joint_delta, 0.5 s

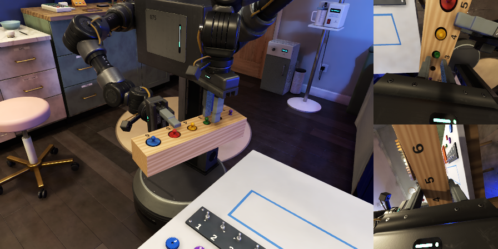R joints 91 -21 -130 81 34 -29 -167, 454 359 111, 26 96 -4, -7 -2 -100, 61. L joints -18 131 20 130 -60 28 137, 376 409 159, -1 -3 -100, -25 -97 3, 26. Torso joints 554. Camera 876 751 482, -66 -56 -51, -66 75 3

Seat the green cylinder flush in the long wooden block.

R496501499499510500497489 L471512510481514498504500
